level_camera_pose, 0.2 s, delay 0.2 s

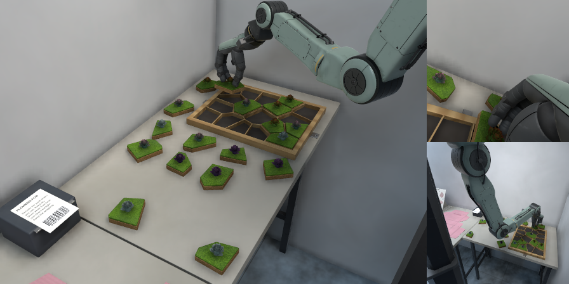R 64 573 1115, -1 100 0, -65 0 76, 25, tips 20 34 149, 31 78 150, 8 78 150, -13 51 69. Base. Camera 671, 1 59 80, 100 -2 0
R516643529499600500435500576025t500500500i500500500m500500500r500500500 B500500500

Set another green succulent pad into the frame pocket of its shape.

R518649532500600500437500577010t500507499i500498500m499496499r500500501
